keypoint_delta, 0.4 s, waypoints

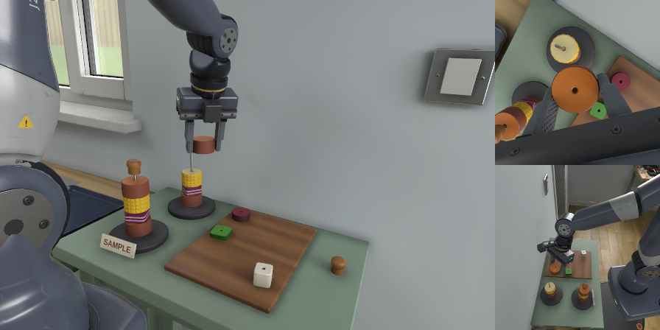R -85 170 621, -11 95 28, 93 -1 38, 49. Camera 347, 2 32 95, 100 -5 0

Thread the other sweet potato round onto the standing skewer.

R474498546498500493483500504
